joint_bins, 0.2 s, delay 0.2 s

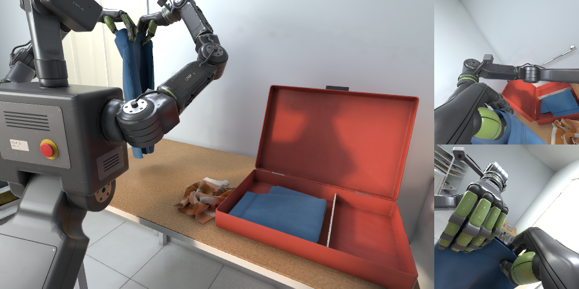R joints 118 22 -67 61 132 -77 -23, 473 5 545, -1 41 -91, 17 90 41, 0, tips 17 46 121, 22 62 126, 4 58 125, -12 54 122, -28 56 109. L joints 112 33 -54 90 127 -68 -4, 369 4 549, 0 -51 -86, -14 85 -50, 0, tips 14 -47 121, 21 -59 126, 4 -57 125, -13 -52 122, -27 -54 109. Torso joints 384. Base. Camera -500 -533 501, 92 21 -33, 23 -97 4

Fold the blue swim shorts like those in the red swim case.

128 128 128 128 128 128 128 0 128 128 128 128 128 128 128 128 128 128 128 128 128 128 128 128 128 128 128 128 128 128 0 128 128 128 128 128 128 128 128 128 128 128 128 128 128 128 128 111 83 117
